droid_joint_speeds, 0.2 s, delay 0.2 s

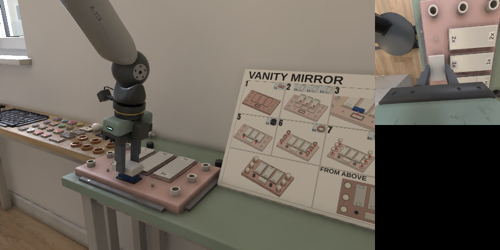R joints -4 32 26 117 -10 38 -106, 425 214 783, -11 9 -99, 64 77 0, 36. Torso joints 419. Base. Camera 489 -390 1061, 12 95 -30, 99 -13 -1

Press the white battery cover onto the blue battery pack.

[0.00, 0.00, 0.00, 0.00, 0.00, 0.00, 0.00, 1.00, 0.000, 0.000, 0.000, 0.00]
